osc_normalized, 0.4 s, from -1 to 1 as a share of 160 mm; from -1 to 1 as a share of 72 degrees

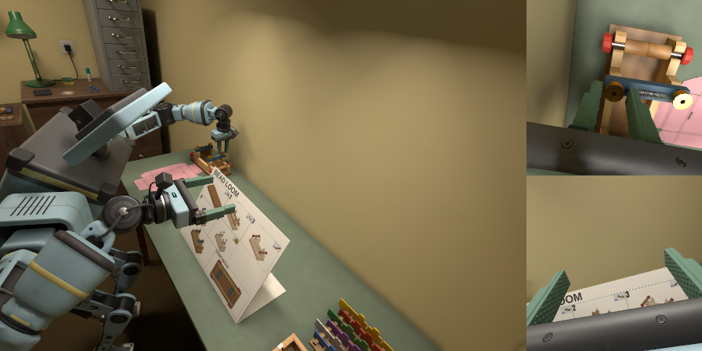R 506 -312 382, 94 35 -7, 35 -94 -3, 110. L 590 379 120, 0 0 -100, -91 -41 0, 29. Base. Camera 459 -808 770, 25 80 -55, 97 -23 11

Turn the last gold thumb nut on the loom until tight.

[0.000, 0.000, 0.000, 0.000, 0.000, 0.000, -1.00, 0.000, -0.001, -0.005, 0.000, 0.001, 0.265, 0.75, 0.000, 0.000, 0.000]
